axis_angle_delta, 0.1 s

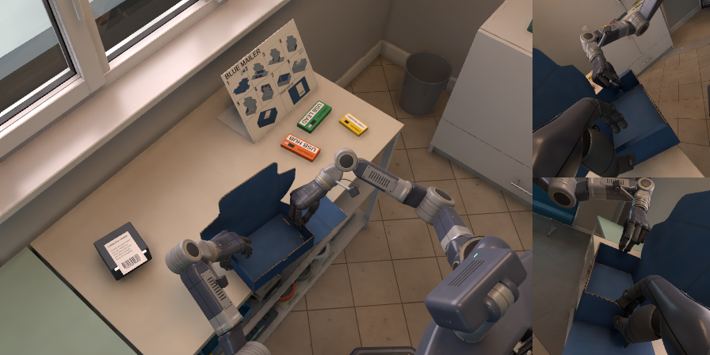R 553 -95 44, -12 36 -92, 38 88 30, 0, tips 16 43 123, 25 53 125, 6 52 124, -10 43 57, -21 41 52. L 586 135 93, -5 -15 -99, 7 99 -15, 38, tips 15 -20 124, 23 -74 125, 6 -74 125, -10 -40 66, -22 -39 59. Base. Camera 86 558 1458, 38 -41 -83, -72 -69 1

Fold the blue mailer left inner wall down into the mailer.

right position: -0.2 0.1 -0.6; rotation: -0.04 0.94 0.34 1.2; thumb: 0.5 3.4 -2.0; index: -0.6 -2.1 -1.1; middle: -0.1 -1.7 -1.0; ring: 0.0 0.0 -0.1; little: 0.0 0.0 0.0
left position: -0.1 -0.9 1.5; rotation: 0.79 -0.26 0.56 2.7; gripper: 4.6; thumb: 0.0 0.4 0.0; index: 0.0 -0.4 0.0; middle: 0.0 -0.4 0.0; ring: 0.0 0.0 0.0; little: 0.0 0.0 0.0
